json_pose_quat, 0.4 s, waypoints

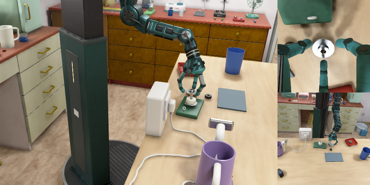R 251 -329 27, 0 0 -100, 6 100 0, 59, tips 0 -38 153, 33 19 153, -33 19 153. Base. Camera -716 -1134 638, 56 69 -46, 78 -62 2
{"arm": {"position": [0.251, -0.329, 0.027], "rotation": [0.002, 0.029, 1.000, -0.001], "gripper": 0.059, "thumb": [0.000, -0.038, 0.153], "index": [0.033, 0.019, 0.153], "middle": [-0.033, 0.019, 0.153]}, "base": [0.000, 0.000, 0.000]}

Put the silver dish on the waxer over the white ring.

{"arm": {"position": [0.251, -0.329, 0.020], "rotation": [0.002, 0.029, 1.000, -0.002], "gripper": 0.046, "thumb": [0.000, -0.033, 0.153], "index": [0.027, 0.016, 0.153], "middle": [-0.026, 0.015, 0.153]}}
